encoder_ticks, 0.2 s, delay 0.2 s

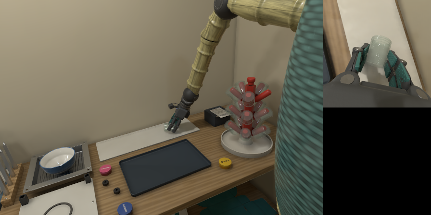R joints 104 17 3 82 76 -19 51, 870 -305 43, 38 32 -87, 64 -77 0, 51. Torso joints 819. Camera 72 430 673, 70 -58 -42, -67 -74 -9
3233,2239,2080,2978,2910,1837,2629,51,819

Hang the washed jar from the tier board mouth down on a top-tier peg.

3322,2199,2010,3042,2872,1789,2724,41,818
